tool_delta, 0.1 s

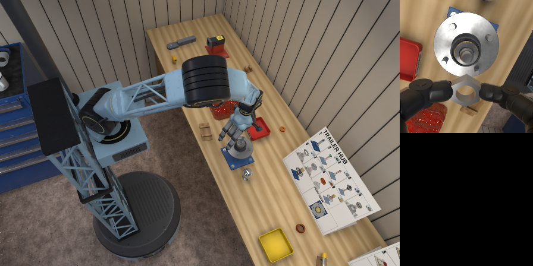R 230 1155 737, -1 100 0, -79 0 -62, 30, tips 0 -28 157, 30 97 176, 0 25 159, -30 94 176. Base. Camera 2212, 3 85 53, 100 -3 0

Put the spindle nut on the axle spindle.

R513501513500500500485t500508497i500500500m500486494r500500500 B500500500
